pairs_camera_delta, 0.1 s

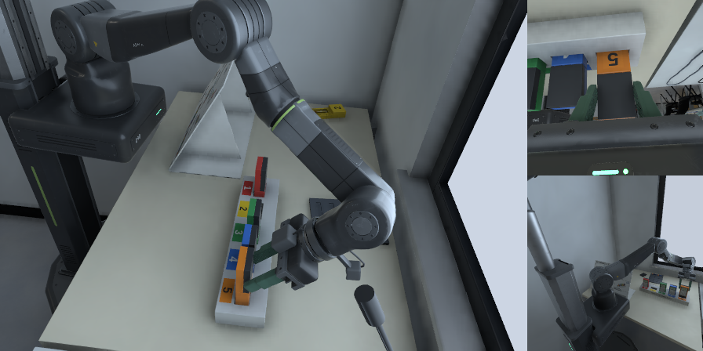R -15 166 686, -74 47 48, -10 63 -77, 49. Base. Camera 675, 5 -77 -64

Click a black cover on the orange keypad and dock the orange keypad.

position x=-1 y=+9 z=+9 grip=-10
